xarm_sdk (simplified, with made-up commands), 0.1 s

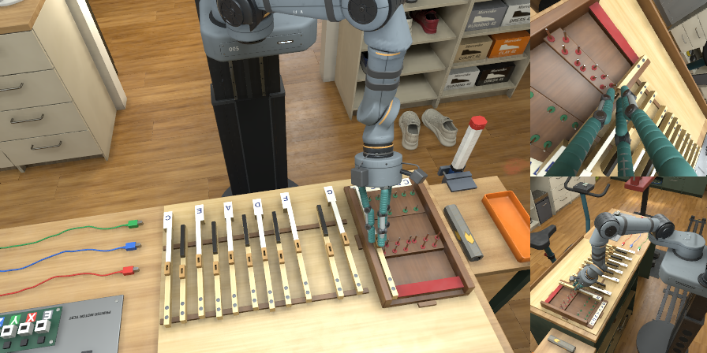R 602 247 84, 56 -4 -83, 83 3 56, 15. Camera 1039 -20 893, -64 3 -77, 13 99 -7
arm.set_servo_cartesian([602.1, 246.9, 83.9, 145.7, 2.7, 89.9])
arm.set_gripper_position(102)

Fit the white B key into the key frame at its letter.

arm.set_servo_cartesian([602.1, 246.8, 84.1, 145.7, 2.7, 89.9])
arm.set_gripper_position(204)
